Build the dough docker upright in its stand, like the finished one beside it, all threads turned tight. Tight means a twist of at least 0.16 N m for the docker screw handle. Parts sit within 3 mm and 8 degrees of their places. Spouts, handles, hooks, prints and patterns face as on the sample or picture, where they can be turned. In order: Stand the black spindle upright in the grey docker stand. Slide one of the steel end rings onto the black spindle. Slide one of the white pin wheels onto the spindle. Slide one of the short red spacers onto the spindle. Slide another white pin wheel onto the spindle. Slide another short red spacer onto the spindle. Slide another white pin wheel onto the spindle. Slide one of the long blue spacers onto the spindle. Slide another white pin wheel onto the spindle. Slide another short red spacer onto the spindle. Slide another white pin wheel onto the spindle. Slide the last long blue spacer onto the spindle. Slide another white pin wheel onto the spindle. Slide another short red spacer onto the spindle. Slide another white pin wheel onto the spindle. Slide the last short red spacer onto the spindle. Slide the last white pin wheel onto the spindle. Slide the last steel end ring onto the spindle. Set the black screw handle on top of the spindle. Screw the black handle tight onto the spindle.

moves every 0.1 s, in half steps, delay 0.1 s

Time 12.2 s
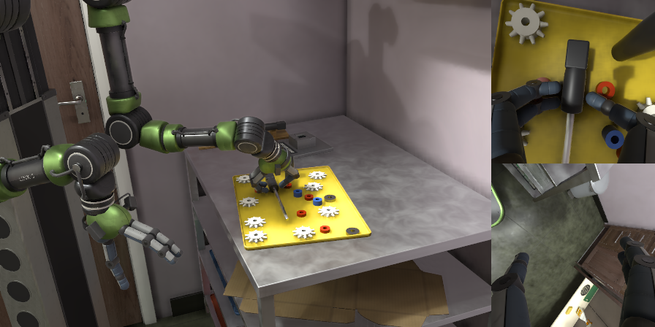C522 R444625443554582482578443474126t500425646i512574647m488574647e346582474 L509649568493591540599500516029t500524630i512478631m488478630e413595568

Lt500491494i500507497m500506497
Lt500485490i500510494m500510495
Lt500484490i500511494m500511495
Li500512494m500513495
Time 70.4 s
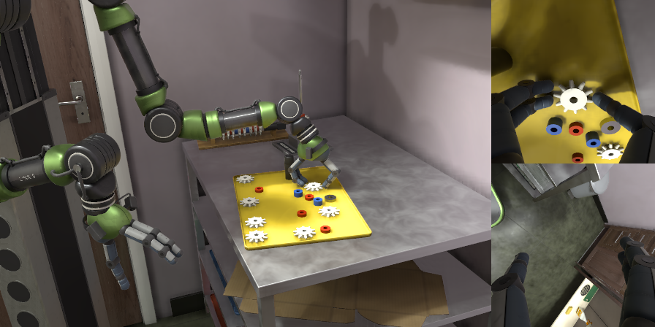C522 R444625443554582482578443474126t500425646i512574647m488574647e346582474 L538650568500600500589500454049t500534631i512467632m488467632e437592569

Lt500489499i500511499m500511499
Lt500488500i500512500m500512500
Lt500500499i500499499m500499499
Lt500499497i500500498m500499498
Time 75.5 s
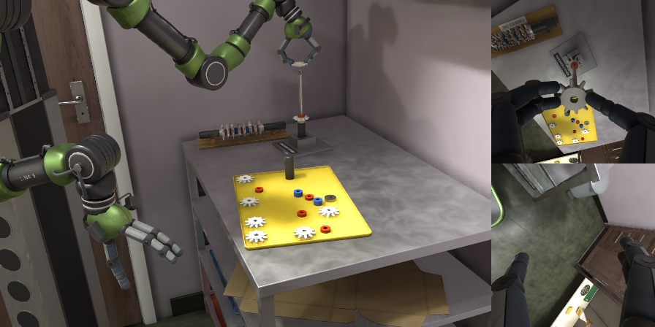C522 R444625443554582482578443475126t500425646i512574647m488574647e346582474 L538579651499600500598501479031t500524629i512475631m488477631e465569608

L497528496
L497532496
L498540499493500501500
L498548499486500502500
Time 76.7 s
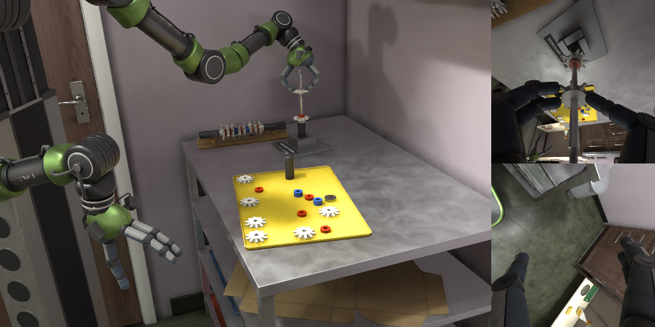C522 R444625443554582482578443475126t500425646i512574647m488574647e346582474 L538602650494594466598499478030t500524628i512475629m488479630e464566614

L496590496
L496582496
L497566496
L497552496499500502500t500497500i500503501
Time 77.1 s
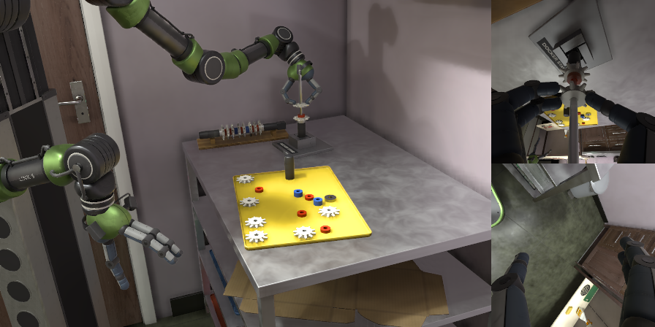C522 R444625443554582482578443474126t500425646i512574647m488574647e346582474 L538615650494593464598498478030t500524628i512475629m488479629e463567614

L497534496t500499500i500501500
Lt500501500i500499500m500499500
Lt500502500i500498500m500498500
Lt500504500i500497500m500496500
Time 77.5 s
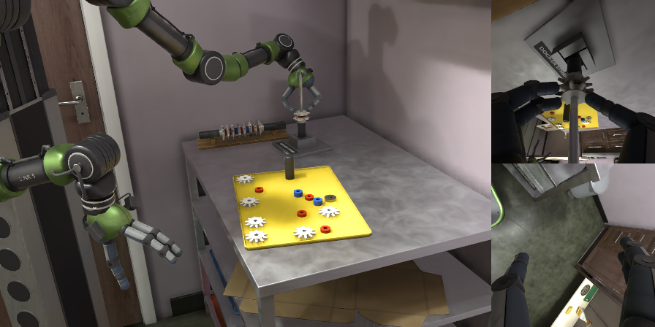C522 R444625443554582482578443475126t500425646i512574647m488574647e346582474 L539619650493593463598498478031t500524628i512474629m488478629e463567614

Lt500506500i500496500m500495500
Lt500509501i500493504m500492501
Lt500509501i500495503m500493501
Lt500506501i500498501
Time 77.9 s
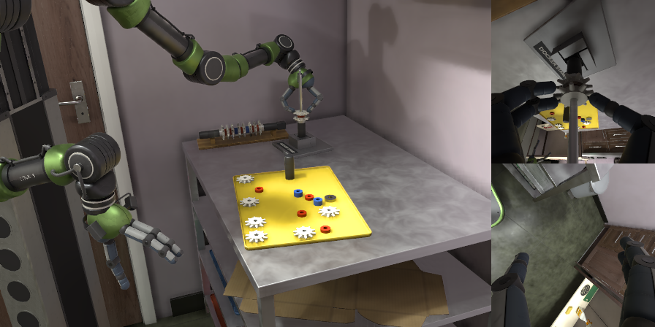C522 R444625443554582482578443475126t500425646i512574647m488574647e346582474 L538620650493593463598499478046t500532629i512468631m488471630e463567614

Lt500501501i500500499
L498490499
L500480500
L502470514t500494500i500505500m500504501
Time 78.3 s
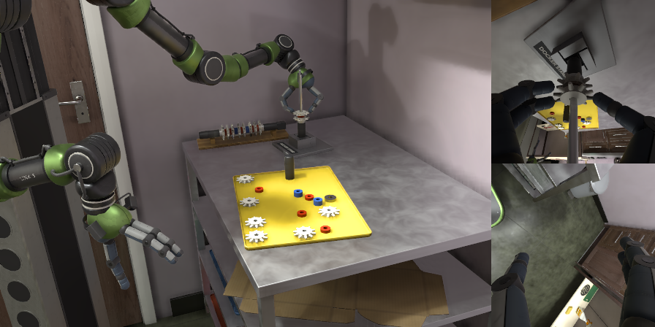C522 R444625443554582482578443475126t500425646i512574647m488574647e346582474 L538619650493593463598499478048t500534630i512468631m488469630e463567614

L508464538
L510466556i500505500m500505501
L513466563t500495500i500505500m500505500
L508470547t500499500i500501500m500501500
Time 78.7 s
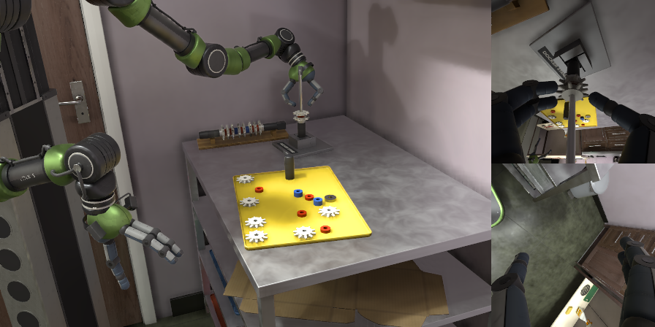C522 R444625443554582482578443475126t500425646i512574647m488574647e346582474 L540614657493593463598499478037t500528630i512474631m488474631e466559620

L502472519501502498500t500496499i500502500m500502499
L494466481504502497500t500499500
L487454446504504496500t500496498i500503499m500503499
L480440416507504495500t500499500i500501500m500501500
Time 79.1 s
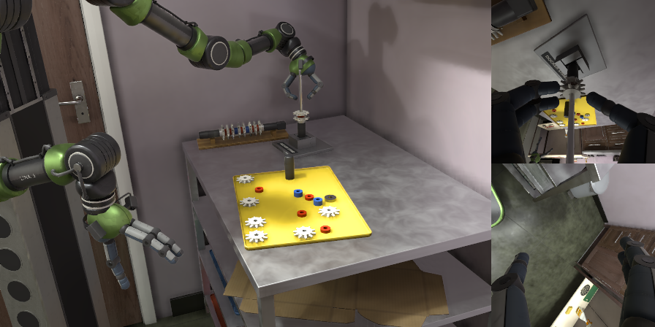C522 R444625443554582482578443475126t500425646i512574647m488574647e346582474 L540609658494593464597498477033t500525629i512476630m488475630e466560620

L473430394507506495500t500497498i500502499m500503499
L472426378508508493500t500500501i500501500m500501500
L469428370508508493500t500497499i500502499m500502499
L473438363505508494500t500500501i500500501m500500501
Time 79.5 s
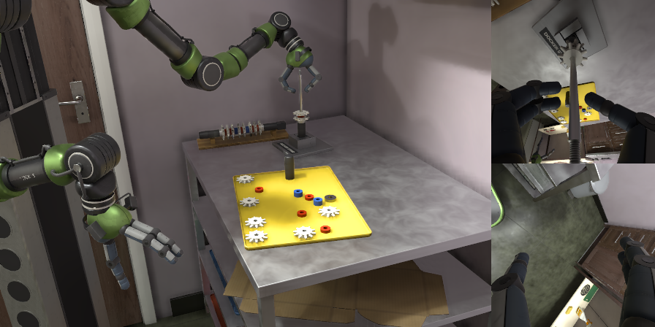C522 R444625443554582482578443474126t500425646i512574647m488574647e346582474 L537598640496595469596495473029t500523629i512477630m488477630e460573608

L474452360505508494500t500501501
L479470355505508494500
L483488352507508495500
L488506351507508495500
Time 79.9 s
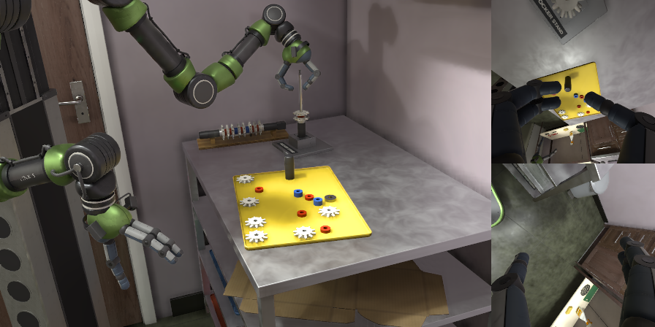C522 R444625443554582482578443475126t500425646i512574647m488574647e346582474 L534592621498596473595493470030t500524629i512477631m488477631e457579598

L493522353508508493500
L499538356506508492500
L502550362506508492500
L505560366506508492500
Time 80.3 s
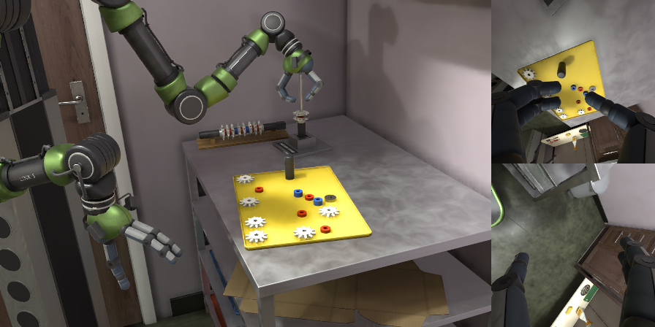C522 R444625443554582482578443475126t500425646i512574647m488574647e346582473 L534598595501598478593491465030t500524630i512477631m488477631e448587582

L506566369508508493500
L507572371508506493500
L505574370508506493500
L501576373508508493500
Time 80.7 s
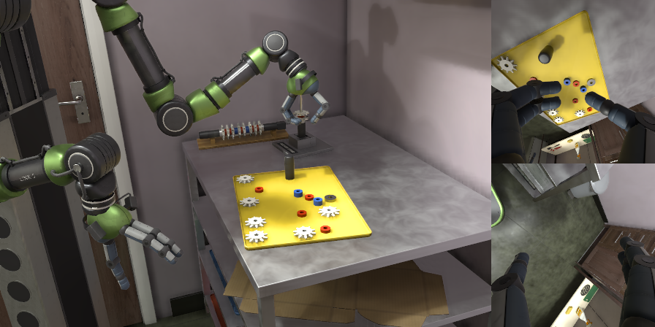C522 R444625443554582482578443474126t500425646i512574647m488574647e346582473 L535607576503598482592490461030t500524630i512477631m488477631e442590575

L499578374506508492500
L493580376507508490500
L486582377507508490500
L477582381509508491500
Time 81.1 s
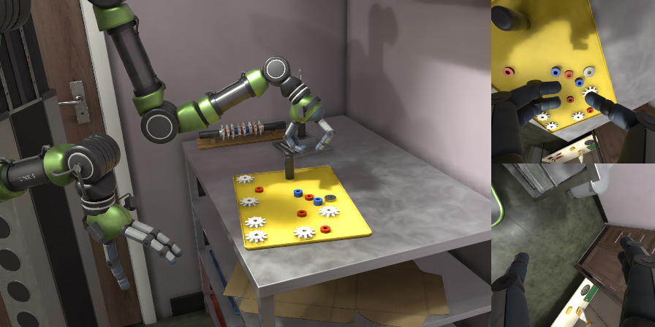C522 R444625443554582482578443474126t500425646i512574647m488574647e346582473 L535620556507599486589488457030t500524630i512477631m488477631e435593569

L466586385508508493500
L460586393506506492500
L456584404506506492500
L459572421505506494500
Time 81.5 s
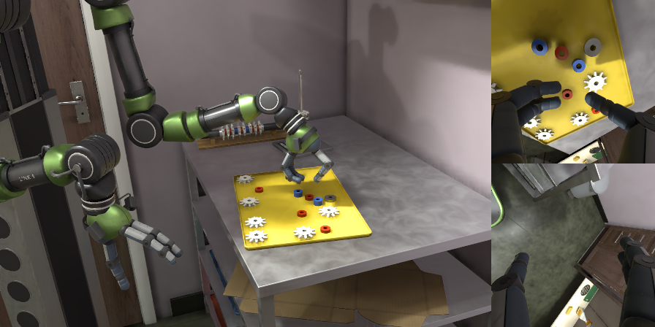C522 R444625443554582482578443474126t500425646i512574647m488574647e346582473 L530636536511599491587486452030t500524630i512477631m488477631e425594566

L468554444
L478534464502504496500
hold
hold
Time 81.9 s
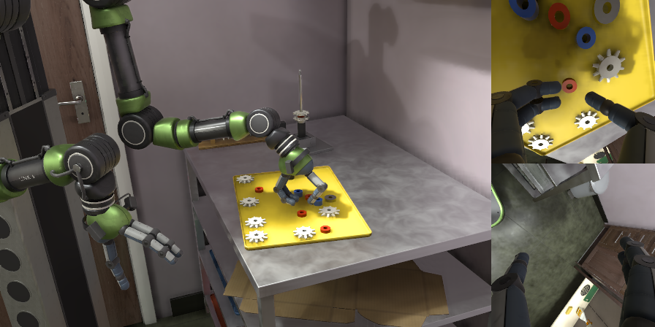C522 R444625443554582482578443474126t500425646i512574647m488574647e346582473 L526643529512599492585486450030t500524630i512477631m488477631e422594566

L496502498
hold
hold
hold
hold
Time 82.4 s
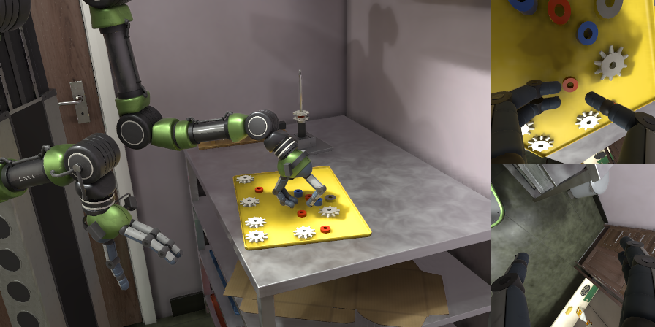C522 R444625443554582482578443474126t500425646i512574647m488574647e346582474 L526643528513599492585485450030t500524630i512477631m488477631e421594566

L501498503
L501500503
hold
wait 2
L500508500
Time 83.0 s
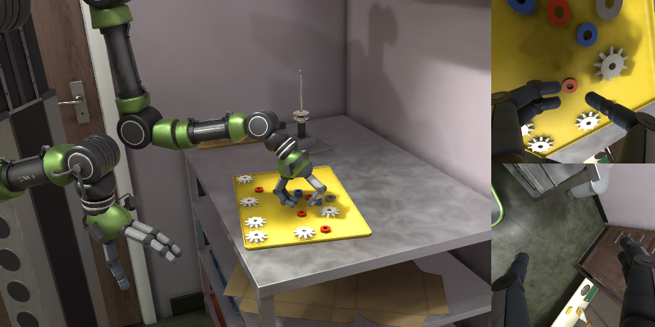C522 R444625443554582482578443474126t500425646i512574647m488574647e346582474 L526644528513599492585485450030t500524630i512477631m488477631e421594566

L500518500
L500526500
L499528502
L499526502
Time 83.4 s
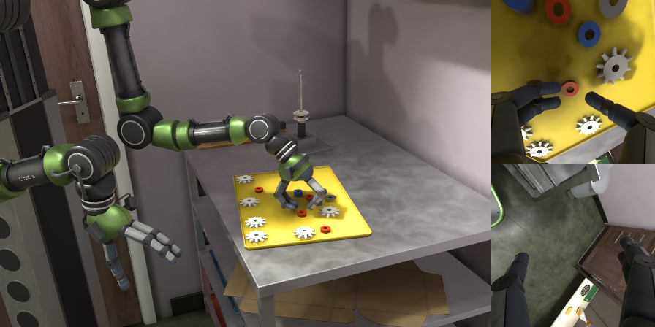C522 R444625443554582482578443474126t500425646i512574647m488574647e346582474 L526647528513599492585485450030t500524630i512477631m488477631e421594566

L497522501
L498514499
L498508499
hold
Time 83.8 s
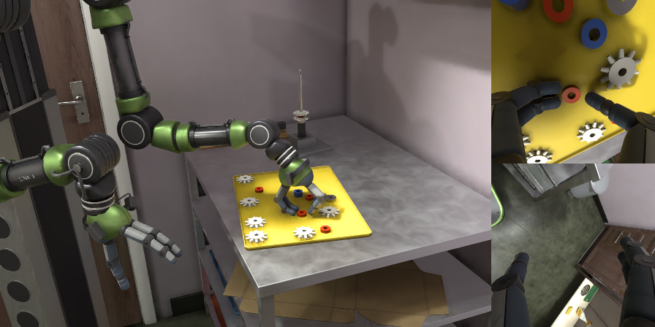C522 R444625443554582482578443474126t500425646i512574647m488574647e346582474 L526650528513599492585485450030t500524630i512477630m488477630e421594566

Lt500496500i500504500m500504500
Lt500489500i500511500m500511500
Lt500497499i500501500m500501500
Lt500495497i500504499m500504499
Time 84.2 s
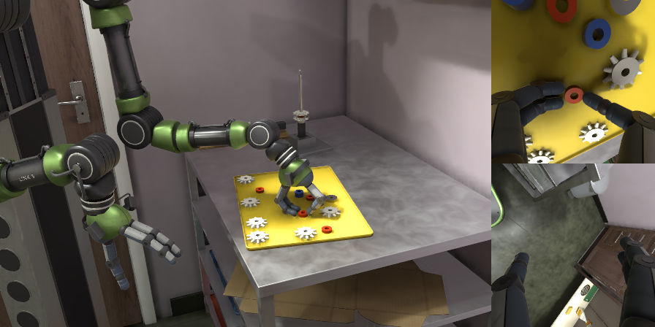C522 R444625443554582482578443474126t500425646i512574647m488574647e346582474 L526650528513599492585485450017t500518630i512484630m488483630e421594566

Lt500493495i500504498m500505498
Lt500492496i500506498m500506498
Lt500495499i500504499m500504499
hold
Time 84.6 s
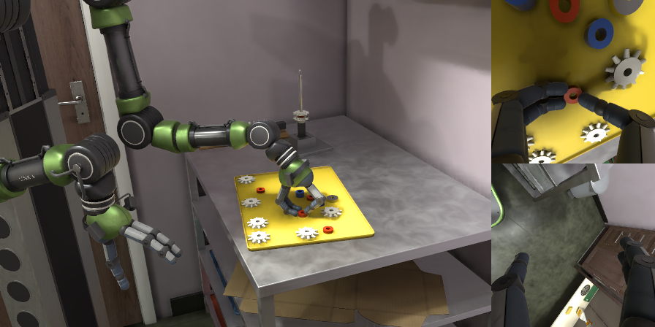C522 R444625443554582482578443474126t500425646i512574647m488574647e346582474 L526650528513599492585485450013t500515627i512485629m488484630e421594566

Lm500504498
Lt500496498i500504499m500505498
Lt500495498m500506498
hold
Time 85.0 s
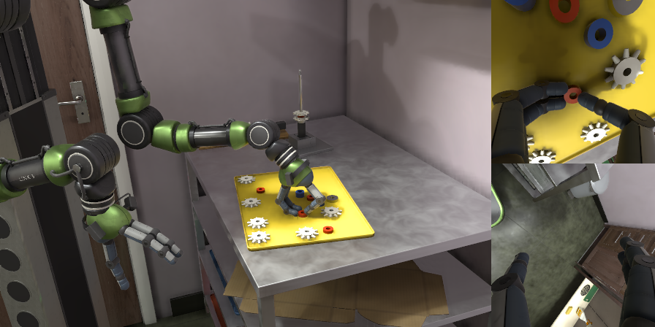C522 R444625443554582482578443474126t500425646i512574647m488574647e346582474 L526650528513599492585485450013t500515627i512485630m488484630e421594566

Lt500494498i500505498
hold
L499498502m500506497
L499492502
L499482502
L499468506500498500500
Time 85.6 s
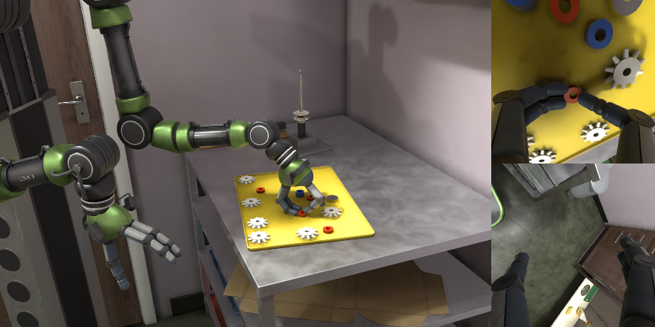C522 R444625443554582482578443474126t500425646i512574647m488574647e346582474 L526650528513599492585485450013t500515628i512485630m488484630e421594566

L500452518500494500500
L502434537500492500500
L505414561500488500500t500493496i500505498m500507498
L507402584500486500500
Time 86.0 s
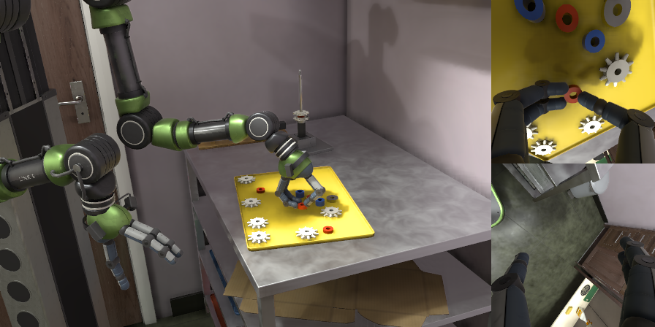C522 R444625443554582482578443474126t500425646i512574647m488574647e346582474 L526642532513599493587485452012t500515628i512486630m488484630e421595566

L508396600500484500500
L510400610502482501500
L510402617502482501500
L511408620502482501500
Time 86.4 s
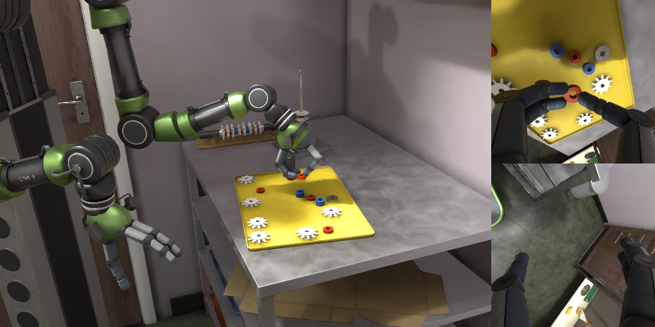C522 R444625443554582482578443474126t500425646i512574647m488574647e346582474 L528627545514599493590485459012t500515628i512486630m488485631e421594567

L510410623500482500500
L510414626500482500500
L510416626502484501500
L509418628502484501500
